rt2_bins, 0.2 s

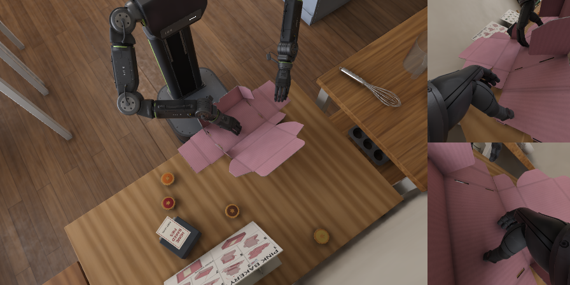R 515 -34 794, 1 0 -100, 68 73 1, 65, tips 13 0 105, 18 78 105, 3 77 105, -10 79 102, -23 80 90. L 513 229 824, 24 -23 -94, -68 65 -33, 66, tips 13 0 104, 17 -78 105, 4 -78 105, -11 -79 102, -23 -79 90. Base. Camera 1045 -317 2122, -35 13 -93, 53 84 -9

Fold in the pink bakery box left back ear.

0 128 128 128 128 128 128 49 128 128 128 128 128 128 128 128 128 128 128 128 128 128 128 161 137 124 132 133 110 48 128 128 128 128 128 128 128 128 128 128 128 128 128 128 128 128 128 128
